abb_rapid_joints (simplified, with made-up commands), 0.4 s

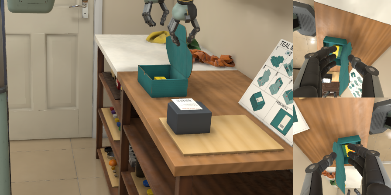R joints 107 41 -109 95 -67 14 -27, 594 -185 1136, 10 22 -97, -99 13 -7, 28, tips 0 -24 145, 23 23 146, 0 22 147, -23 22 146. L joints 103 41 -102 94 -71 12 -29, 596 182 1136, 10 -22 -97, 99 13 7, 30, tips 0 25 145, 23 -22 146, 0 -23 147, -23 -22 146. Torso joints 885. Base. Camera -8 -1859 1489, 26 91 -32, 97 -25 5
T_ROB_R: MoveAbsJ [107.1,40.5,-109.0,95.0,-67.2,14.4,-26.7], v10, fine, tool0;
T_ROB_R: g_MoveTo 28.3;
T_ROB_R: Set_thumb [0.0,-23.8,144.8];
T_ROB_R: Set_index [23.0,22.7,146.4];
T_ROB_R: Set_middle [0.0,22.1,146.6];
T_ROB_R: Set_ring [-23.0,22.3,146.5];
T_ROB_L: MoveAbsJ [102.7,41.0,-102.3,93.5,-71.4,12.4,-28.7], v10, fine, tool0;
T_ROB_L: g_MoveTo 30.0;
T_ROB_L: Set_thumb [0.0,24.5,145.2];
T_ROB_L: Set_index [23.0,-22.5,146.3];
T_ROB_L: Set_middle [0.0,-23.2,146.6];
T_ROB_L: Set_ring [-23.0,-22.5,146.3];
Set_torso [885.0];
Set_base [0.0,0.0,0.0];

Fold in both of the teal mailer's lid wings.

T_ROB_R: MoveAbsJ [105.7,32.8,-110.1,84.9,-66.3,16.7,-35.6], v150, fine, tool0;
T_ROB_R: g_MoveTo 29.5;
T_ROB_R: Set_thumb [0.0,-24.6,145.0];
T_ROB_R: Set_index [23.0,23.1,146.5];
T_ROB_R: Set_middle [0.0,22.5,146.7];
T_ROB_R: Set_ring [-23.0,22.7,146.6];
T_ROB_L: MoveAbsJ [101.9,33.6,-103.7,84.0,-70.6,13.8,-36.9], v150, fine, tool0;
T_ROB_L: g_MoveTo 29.7;
T_ROB_L: Set_thumb [0.0,24.4,145.3];
T_ROB_L: Set_index [23.0,-22.9,146.4];
T_ROB_L: Set_middle [0.0,-23.1,147.0];
T_ROB_L: Set_ring [-23.0,-22.8,146.4];
Set_base [-0.1,0.0,0.0];
